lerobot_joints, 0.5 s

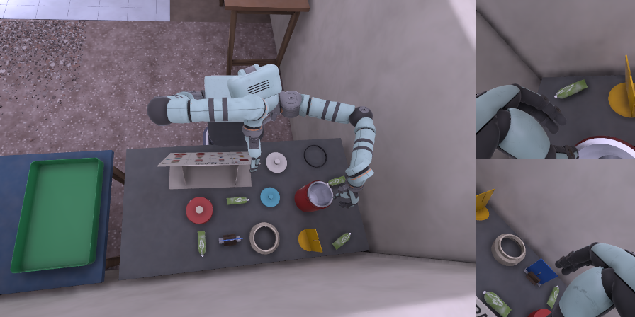R joints 155 52 -81 104 -110 113 -131, 405 -2 385, 0 0 -100, 100 0 0, 81, tips 13 -10 103, 18 89 104, 3 90 105. L joints 107 92 -73 96 119 -102 112, 571 380 233, 0 -31 -95, -69 -69 22, 25, tips 13 -21 105, 20 -58 105, 5 -58 105. Torso joints 145. Base. Camera 671 -156 1172, -31 12 -94, 9 99 10
{"right_j1.pos": 155.5, "right_j2.pos": 51.6, "right_j3.pos": -81.4, "right_j4.pos": 104.0, "right_j5.pos": -110.3, "right_j6.pos": 113.1, "right_j7.pos": -131.4, "right_grip.pos": 100, "right_thumb_x.pos": 12.6, "right_thumb_y.pos": -10.3, "right_thumb_z.pos": 103.3, "right_index_x.pos": 17.8, "right_index_y.pos": 89.0, "right_index_z.pos": 104.3, "right_middle_x.pos": 3.4, "right_middle_y.pos": 89.6, "right_middle_z.pos": 105.3, "left_j1.pos": 107.4, "left_j2.pos": 92.1, "left_j3.pos": -73.4, "left_j4.pos": 96.4, "left_j5.pos": 119.0, "left_j6.pos": -102.1, "left_j7.pos": 111.6, "left_grip.pos": 31, "left_thumb_x.pos": 12.6, "left_thumb_y.pos": -20.6, "left_thumb_z.pos": 104.7, "left_index_x.pos": 19.9, "left_index_y.pos": -57.7, "left_index_z.pos": 105.2, "left_middle_x.pos": 5.1, "left_middle_y.pos": -58.1, "left_middle_z.pos": 105.1, "t1.pos": 144.5, "forward.pos": 0.0, "left.pos": 0.0, "turn_left.pos": 0.0}

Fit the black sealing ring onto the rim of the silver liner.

{"right_j1.pos": 155.5, "right_j2.pos": 51.6, "right_j3.pos": -81.4, "right_j4.pos": 104.0, "right_j5.pos": -110.3, "right_j6.pos": 113.1, "right_j7.pos": -131.4, "right_grip.pos": 100, "right_thumb_x.pos": 12.6, "right_thumb_y.pos": -10.3, "right_thumb_z.pos": 103.3, "right_index_x.pos": 17.8, "right_index_y.pos": 89.0, "right_index_z.pos": 104.3, "right_middle_x.pos": 3.4, "right_middle_y.pos": 89.6, "right_middle_z.pos": 105.3, "left_j1.pos": 109.0, "left_j2.pos": 91.7, "left_j3.pos": -72.9, "left_j4.pos": 95.0, "left_j5.pos": 120.7, "left_j6.pos": -104.7, "left_j7.pos": 111.9, "left_grip.pos": 31, "left_thumb_x.pos": 12.7, "left_thumb_y.pos": -20.7, "left_thumb_z.pos": 104.7, "left_index_x.pos": 19.9, "left_index_y.pos": -57.1, "left_index_z.pos": 105.2, "left_middle_x.pos": 5.1, "left_middle_y.pos": -58.2, "left_middle_z.pos": 105.1, "t1.pos": 144.5, "forward.pos": 0.1, "left.pos": 0.0, "turn_left.pos": 0.0}
